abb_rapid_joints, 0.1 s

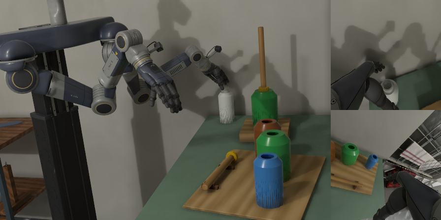R joints -67 66 40 92 -57 -99 0, 492 43 1118, 0 0 -100, 100 0 0, 96, tips 15 -12 123, 21 106 124, 4 106 125, -13 107 122, -28 104 102. L joints -64 -46 126 89 17 -76 70, 184 751 985, 40 21 -89, 46 -89 0, 96, tips 15 16 121, 21 -110 122, 4 -110 123, -13 -111 119, -28 -109 99. Torso joints 621. Base. Camera 1451 -879 1491, -69 67 -28, 71 69 -11
T_ROB_R: MoveAbsJ [-66.6,65.8,39.9,91.8,-56.9,-98.5,0.4], vmax, fine, tool0;
T_ROB_R: g_MoveTo 96.0;
T_ROB_R: Set_thumb [14.9,-12.0,123.1];
T_ROB_R: Set_index [21.1,105.6,124.2];
T_ROB_R: Set_middle [3.9,106.3,125.3];
T_ROB_R: Set_ring [-12.6,106.7,121.6];
T_ROB_R: Set_little [-28.2,104.3,102.2];
T_ROB_L: MoveAbsJ [-63.6,-46.4,126.3,89.0,17.3,-75.7,70.1], vmax, fine, tool0;
T_ROB_L: g_MoveTo 96.0;
T_ROB_L: Set_thumb [14.7,16.1,121.3];
T_ROB_L: Set_index [21.0,-110.2,121.5];
T_ROB_L: Set_middle [4.0,-110.2,123.5];
T_ROB_L: Set_ring [-12.5,-110.5,119.3];
T_ROB_L: Set_little [-28.1,-108.6,99.3];
Set_torso [620.7];
Set_base [0.0,0.0,0.0];

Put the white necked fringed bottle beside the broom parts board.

T_ROB_L: MoveAbsJ [-63.4,-46.4,126.3,89.3,17.3,-76.0,70.1], vmax, fine, tool0;
T_ROB_L: Set_thumb [14.8,16.0,121.3];
T_ROB_L: Set_middle [4.0,-110.3,123.9];
Set_base [0.1,0.0,0.0];
